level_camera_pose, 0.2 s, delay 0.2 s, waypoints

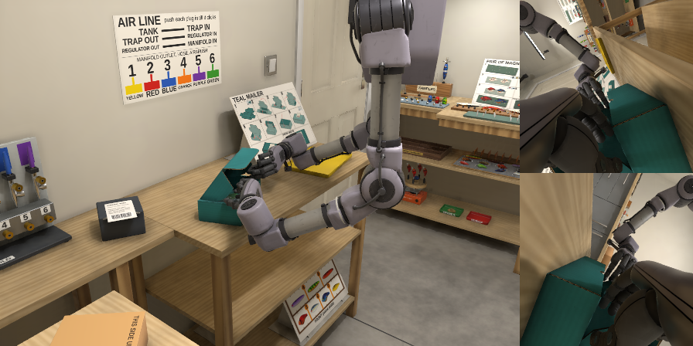R -32 549 1345, -94 23 -24, 23 -8 -97, 30, tips 15 25 124, 23 70 125, 5 69 125, -11 40 66, -27 38 59. L -79 550 1154, -71 23 66, -66 9 -74, 28, tips 15 -25 124, 22 -68 125, 5 -69 125, -11 -40 66, -27 -38 59. Base. Camera 638, 0 38 93, 100 0 0
R492637586406523476523492403030t500500500i500500500m500500500r500500500l500500500 L480638538429523566434509426028t500500500i500500500m500500500r500500500l500500500 B500500500

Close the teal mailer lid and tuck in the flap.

R502630584407529479516483403043t500494500i501506500m500506500r500500499l500500499 L485630531429523567433509426060t500517500i502483500m500483500r500500499
